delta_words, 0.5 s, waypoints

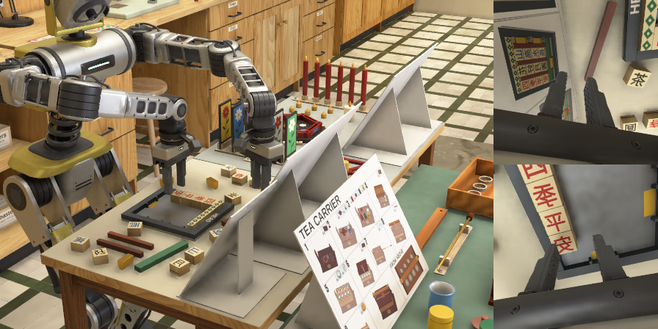R -184 820 1734, 0 100 0, -53 0 -85, 43. L 34 786 1662, 0 100 0, -64 0 77, 23. Base. Camera 879, 0 40 92, 100 0 0

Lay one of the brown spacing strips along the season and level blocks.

R left 68 up 17 near 130 cw 18 L left 61 down 45 near 12 tipaway 0 B500500500
